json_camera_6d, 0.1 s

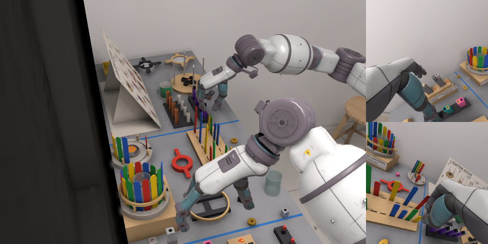R 97 -57 1470, -8 80 59, -99 -2 -11, 7, tips 21 39 153, 24 78 155, 9 55 93. L 68 182 823, 1 79 61, 96 -17 21, 119, tips 22 14 152, 30 -130 154, 6 -130 154. Base. Camera 975, -1 -79 -61
{"right": {"position": [0.097, -0.057, 1.470], "rotation": [0.078, 0.599, -0.797, -0.994, -0.015, -0.109], "gripper": 0.007, "thumb": [0.021, 0.039, 0.153], "index": [0.024, 0.078, 0.155], "middle": [0.009, 0.055, 0.093]}, "left": {"position": [0.068, 0.182, 0.823], "rotation": [-0.274, -0.583, 0.765, 0.962, -0.171, 0.214], "gripper": 0.119, "thumb": [0.022, 0.014, 0.152], "index": [0.030, -0.130, 0.154], "middle": [0.006, -0.130, 0.154]}, "base": [0.000, 0.000, 0.000]}

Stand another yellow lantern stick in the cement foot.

{"right": {"position": [0.097, -0.048, 1.477], "rotation": [0.077, 0.600, -0.796, -0.994, -0.012, -0.106], "gripper": 0.007, "thumb": [0.021, 0.039, 0.154], "index": [0.024, 0.077, 0.154], "middle": [0.009, 0.055, 0.093]}, "left": {"position": [0.068, 0.182, 0.823], "rotation": [-0.274, -0.583, 0.765, 0.962, -0.171, 0.214], "gripper": 0.119, "thumb": [0.022, 0.014, 0.152], "index": [0.030, -0.130, 0.154], "middle": [0.006, -0.130, 0.154]}, "base": [0.000, 0.000, 0.000]}
